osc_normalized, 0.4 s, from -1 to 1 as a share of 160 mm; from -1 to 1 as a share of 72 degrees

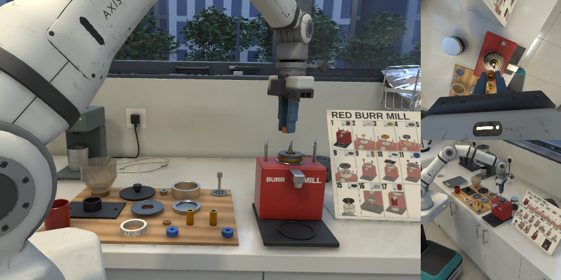R 613 291 1037, 0 1 -100, 4 -100 -1, 19. Base. Camera 154 -308 1158, 39 90 -21, 92 -39 2

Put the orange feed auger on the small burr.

[0.036, -0.045, -0.008, 0.000, 0.001, -0.006, 0.82, 0.000, 0.000, 0.000]
